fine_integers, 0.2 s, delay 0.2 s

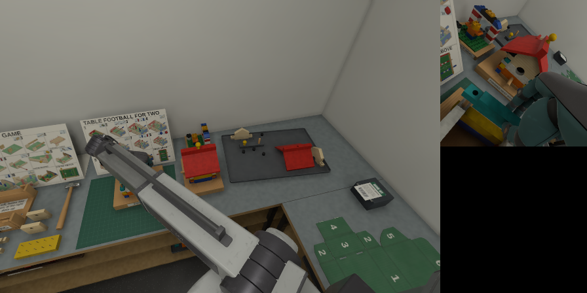R 691 72 164, -2 -2 -100, -32 -95 3, 13, tips 15 34 121, 24 62 123, 7 62 122, -8 29 64, -18 31 57. Base. Head -36 46. Camera 19 125 912, 56 -40 -72, -58 -81 0
69111,7235,16400,30743,-5050,-265,1293,1503,3432,12121,2363,6241,12252,654,6208,12206,-821,2895,6397,-1758,3084,5658,0,0,0,-6216,8083

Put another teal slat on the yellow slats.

69153,7263,15800,30745,-5042,-270,0,1610,5073,11496,2181,5393,11999,577,5150,11737,-861,2928,6267,-1691,3090,5735,-4,1,3,-6199,8094
